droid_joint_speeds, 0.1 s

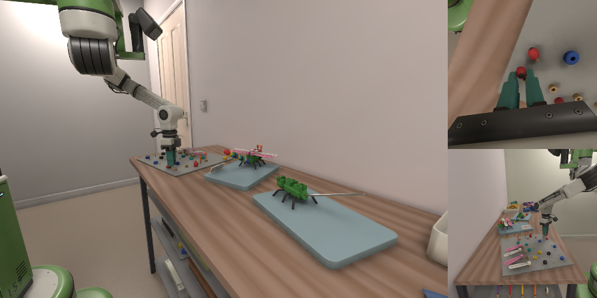R joints -96 88 125 125 -66 -63 -9, 539 184 48, 0 1 -100, 45 89 1, 16. Torso joints 517. Base. Camera 518 -755 325, 27 93 -23, 96 -28 -1

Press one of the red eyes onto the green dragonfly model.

[0.05, 0.14, -0.21, 0.15, -0.20, -0.12, -0.09, 0.90, 0.000, 0.000, 0.000, 0.00]
